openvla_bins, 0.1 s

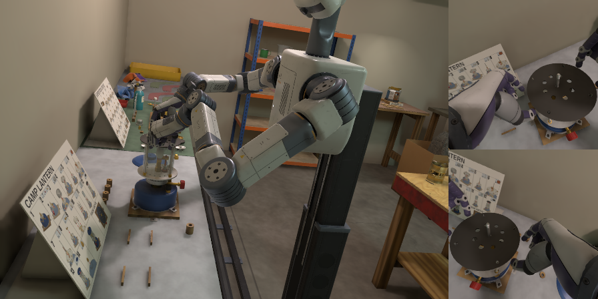R -232 -67 1456, -10 99 -1, -98 -10 -18, 29, tips 19 16 125, 15 78 126, 7 44 75, -10 41 66, -21 39 59. L -211 -11 1305, -19 75 63, 98 11 18, 29, tips 19 -17 125, 15 -78 125, 6 -43 75, -10 -40 66, -21 -39 60. Base. Camera 1538, 15 -93 -33

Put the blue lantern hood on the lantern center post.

128 128 128 128 128 128 86 128 127 128 128 128 128 128 128 128 128 128 128 128 128 128 128 128 128 128 128 128 84 128 128 128 128 128 128 128 128 128 128 128 128 128 128 128 128 128 128
